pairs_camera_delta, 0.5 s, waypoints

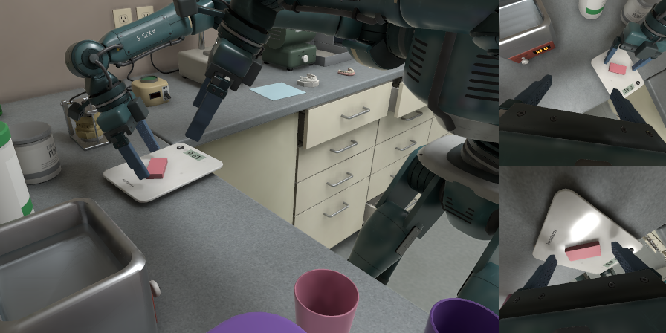R -199 -16 788, 38 80 45, -4 -48 88, 103. L -76 -77 602, -49 77 41, -4 -49 87, 110. Camera 410, -1 -88 -48

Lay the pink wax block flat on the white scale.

R: position x=-14 y=-68 z=-38 grip=+7 | L: position x=+0 y=+0 z=+0
